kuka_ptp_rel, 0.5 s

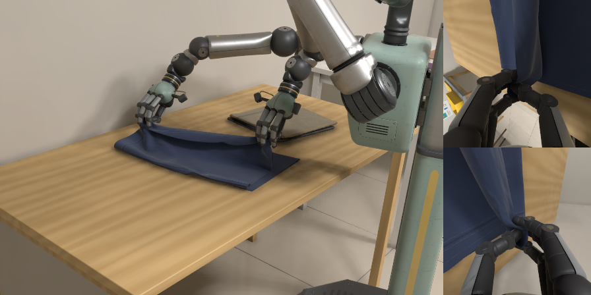R joints 91 3 -101 42 -39 31 71, 753 123 76, 20 71 -67, 17 65 74, 0, tips 0 0 140, 23 1 143, 0 18 149, -23 -2 141. L joints 141 -4 -118 135 -69 31 -75, 343 148 105, 15 55 -82, -22 -79 -57, 0, tips 0 -2 139, 23 2 142, 0 -18 148, -23 5 140. Torso joints 578. Base. Camera -74 1610 721, 33 -86 -39, -92 -38 6

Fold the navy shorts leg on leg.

R: PTP_REL {A1 -2.03, A2 4.58, A3 1.82, A4 5.21, A5 1.55, A6 -2.44, A7 -1.40}
L: PTP_REL {A1 -5.09, A2 -8.53, A3 0.59, A4 -5.01, A5 0.08, A6 -0.70, A7 4.85}
